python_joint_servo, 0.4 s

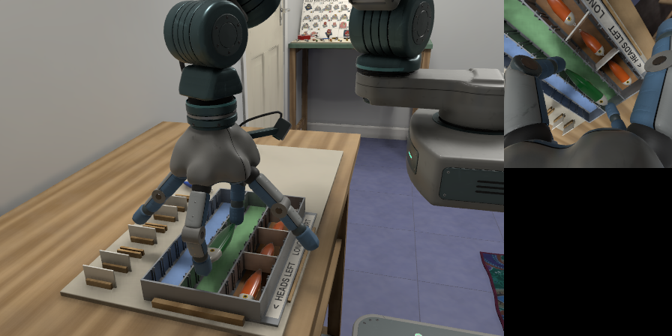R joints 6 -68 36 97 0 47 -27, 423 350 65, 0 0 -100, 2 100 0, 100, tips 0 -59 157, 120 0 142, 0 60 157, -122 0 140. Torso joints 572. Base. Camera 235 796 370, 28 -88 -39, -96 -29 -4
arm.servo_j([0.112, -1.190, 0.635, 1.688, 0.000, 0.820, -0.473])
arm.gripper.move(0.100)
arm.move_thumb(0.000, -0.059, 0.157)
arm.move_index(0.120, 0.000, 0.142)
arm.move_middle(0.000, 0.060, 0.157)
arm.move_ring(-0.122, 0.000, 0.140)
torso.move(0.572)
base.move(0.000, 0.000, 0.000)

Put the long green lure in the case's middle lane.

arm.servo_j([0.112, -1.188, 0.656, 1.690, 0.000, 0.797, -0.474])
arm.gripper.move(0.084)
arm.move_thumb(0.000, -0.057, 0.157)
arm.move_index(0.118, 0.000, 0.143)
arm.move_middle(0.000, 0.056, 0.157)
arm.move_ring(-0.121, 0.000, 0.141)
